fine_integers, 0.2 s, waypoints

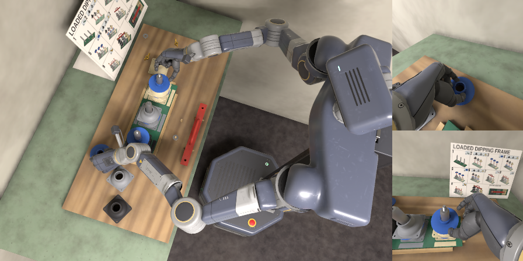R 582 -149 163, 17 47 -87, 94 -33 1, 36, tips 15 12 125, 15 81 126, 7 44 70, -10 40 61, -22 40 55. L 716 208 36, 39 -32 -87, -63 -77 0, 18, tips 16 -23 125, 15 -70 125, 6 -43 74, -10 -40 66, -22 -39 59. Base. Camera 378 457 1343, 1 -34 -94, -95 -30 10
58172,-14881,16308,-22679,-16119,-6141,3588,1496,1191,12451,1476,8132,12579,672,4425,6969,-1005,4010,6136,-2182,3983,5533,71600,20760,3597,27089,-9685,7258,1847,1565,-2298,12457,1545,-6969,12550,582,-4322,7438,-967,-4046,6566,-2172,-3931,5916,0,0,0

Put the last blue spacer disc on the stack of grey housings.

58485,-19121,15947,-22704,-15957,-6008,3677,1455,1174,12450,1478,8184,12578,572,4334,7317,-1015,4036,6245,-2083,3883,5933,71590,20661,3927,27144,-9706,7226,1561,1565,-2398,12457,1545,-6869,12550,574,-4333,7372,-966,-4045,6573,-2157,-3933,5925,43,55,5
